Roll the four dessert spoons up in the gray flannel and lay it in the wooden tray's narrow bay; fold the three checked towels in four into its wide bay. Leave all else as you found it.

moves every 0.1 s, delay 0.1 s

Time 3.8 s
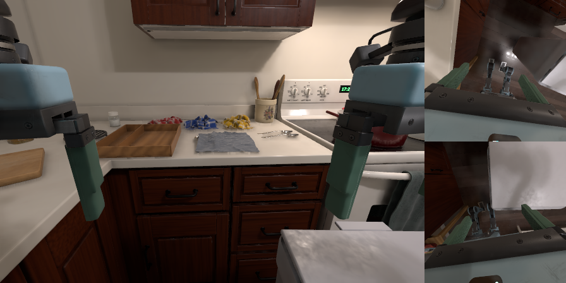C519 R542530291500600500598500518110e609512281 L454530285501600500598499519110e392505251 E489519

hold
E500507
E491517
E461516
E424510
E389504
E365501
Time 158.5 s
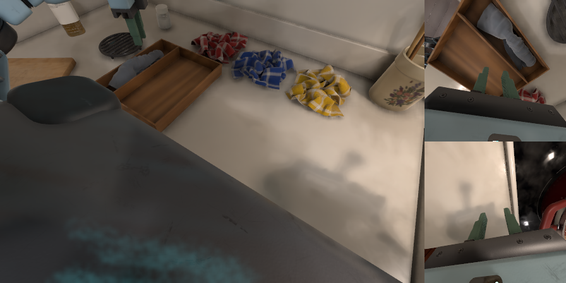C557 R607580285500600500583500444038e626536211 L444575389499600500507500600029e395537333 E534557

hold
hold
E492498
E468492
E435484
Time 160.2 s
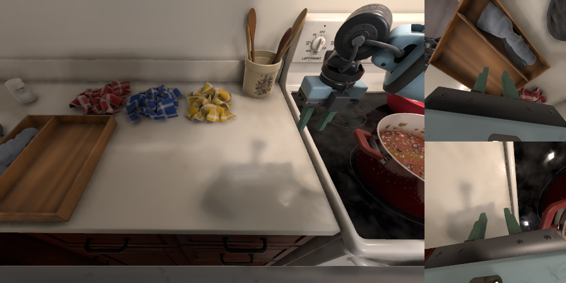C549 R560582336500600501600500500038e617538285 L366577329500600500450500587029e358540255 E500549

R496501505501499500500 L507500502500508501500
R494502508502497500500 L512500503500512501500e502496505
R492503510503496500500 L515500503500516501500
R491503510503496501500 L516500503500517501500
R491502510503496501497 L515500503500517501500
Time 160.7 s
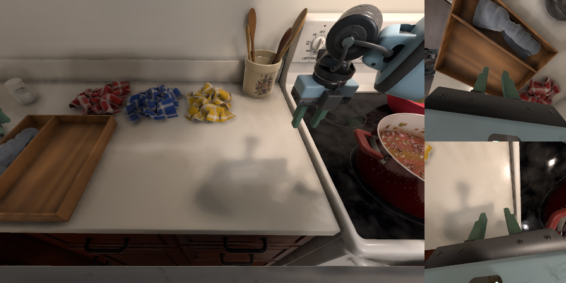C549 R556583340499600504600500506038e614539288 L372577331498600500473499596029e359539258 E500549

R490502511503495500500 L515500504500517501500
R490503510503495500500 L516500504500517501500
R491503510503496500500 L516500503500517501500
R492502511503496501497 L516500503500517502500
R491502511503496501500 L516500503500518502500
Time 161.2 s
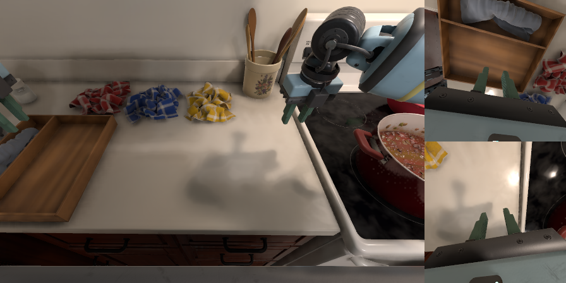C549 R551585346498600510599500514032e610539291 L381577333495600501506499600029e360539261 E500549

R491503510503496500500 L516500504500518501500
R491503510503496500500 L515500504500517501500
R490502511503496501500 L516500504500517501500
R490502511503496501500 L516500504500517501500
R491503511503496501497 L516500504501517501500
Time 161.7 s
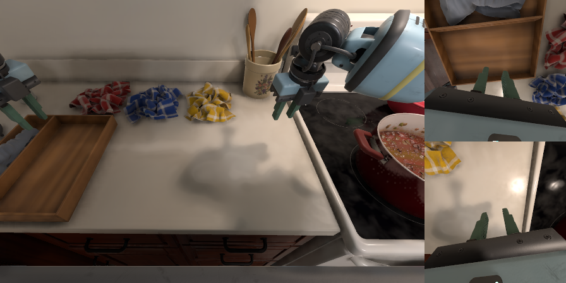C549 R546586352497599514598500521032e606540293 L389577335494600503536499593029e362539265 E500549

R490504511503495501500 L517501504501517501500e504496506
R489504511503495501500 L516501504501517501500
R488505512503496501500 L517501504501517501500
R488506512503496500500 L517502504501517501500
R488506513504495501500 L517501505501517501500
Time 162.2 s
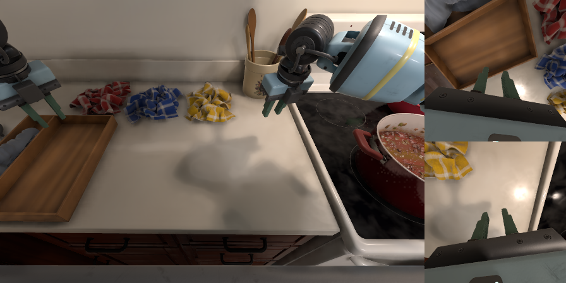C549 R540589358494598519596501529029e602542296 L399578337493600507564499577029e364538268 E500549

R487506513503495501497 L517502505501517501497
R487507513503496501500 L518502505501517501497
R486508514503495501500 L518502506502517501500
R486508514503495501500 L518503506502517500500
R485508514503495502500 L518503505502517500500
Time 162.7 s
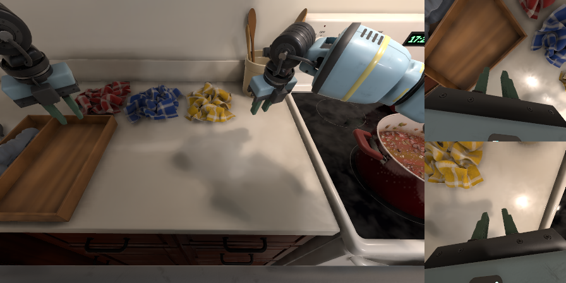C549 R533592366490597524592500539029e595544299 L408579341494599512586499551026e367539273 E500549

R485508514503495502500 L518503505502517501500
R485508514503496501500 L519503506502517501500
R485509514503496501500 L519503506502517500500
R485509515503495501500 L519503505502517500500
R485508515503495501500 L518502505502516501500e506498507
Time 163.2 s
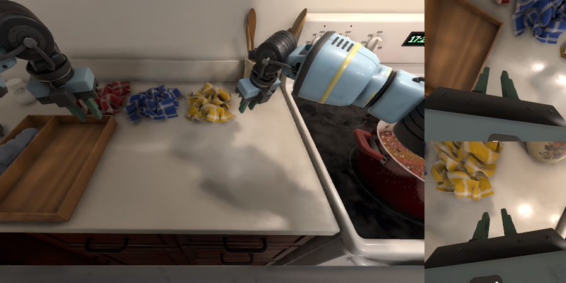C549 R525597373485595528588500547026e587547303 L419581344498599517598499520026e370540277 E500549

R484508514503495502500 L518502506502517501500e506497507
R484509514503495502500 L519503506502517500500
R486509514502495501497 L519504506502517500500
R488511512502496501500 L521504508503517500500
R490515510502498501500 L523506510503517500497
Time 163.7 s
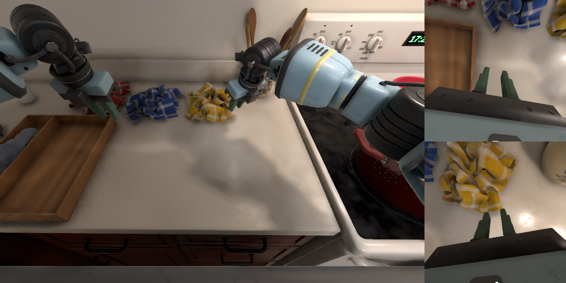C549 R516602381480593530584500555023e578550305 L429582347503598521599500488026e374539281 E500549

R494519507 L526509513503517500497
R497520505 L526510515503516499500
R498518503500499500500 L522509513502513499500
R499513502 L516506510502509499500
R499506501 L508503505501505499500
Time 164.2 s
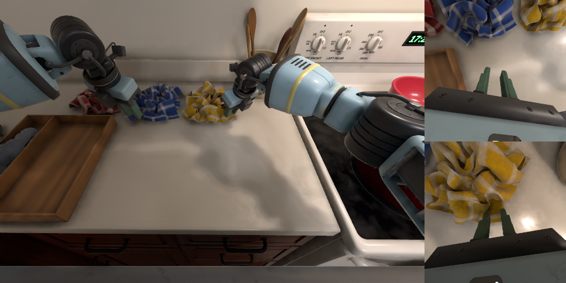C549 R514612384479593531582500557023e572555305 L442587354510597523592500460023e381542287 E500549

hold
hold
hold
hold
R502501500
R504502500
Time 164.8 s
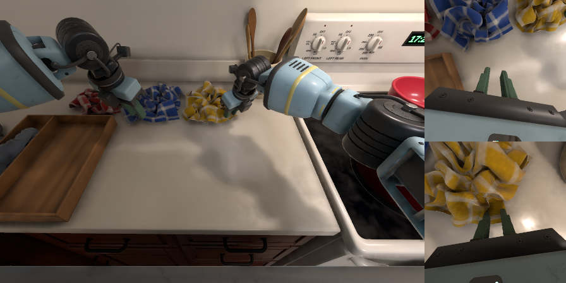C549 R514613384479593531582500557023e571556305 L443587355511597524590500457023e383543289 E500549

R504503500
R501503500
R500503500
R500504500500500500497
hold
hold
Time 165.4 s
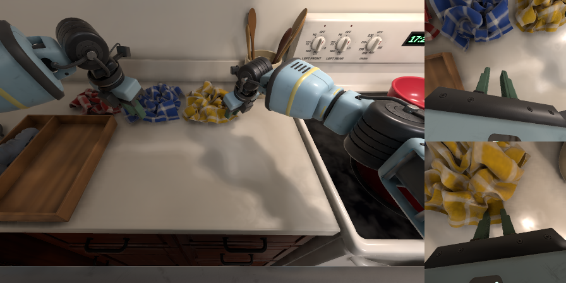C549 R515613384479592531582500557021e572557305 L443587355511597524591500457023e382543289 E500549

R501503500500500500497
hold
hold
R501503500499501499497
hold
